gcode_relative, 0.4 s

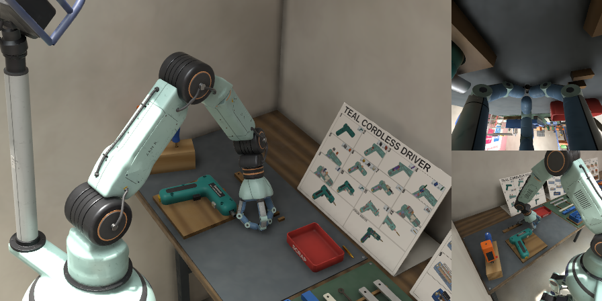R 381 -174 5, -30 -40 -87, 43 -87 25, 9, tips 0 -13 133, 11 6 133, -11 6 133. Base. Camera -714 -932 1263, 63 50 -59, 63 -78 0

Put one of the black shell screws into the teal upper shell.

G91 G1 X0.0 Y0.0 Z-0.4 A0.0 B0.0 C0.0 S0.1
M100 (thumb) 0.0 5.4 -0.3
M100 (index) -4.1 -3.6 -0.2
M100 (middle) 5.2 -2.0 -0.1
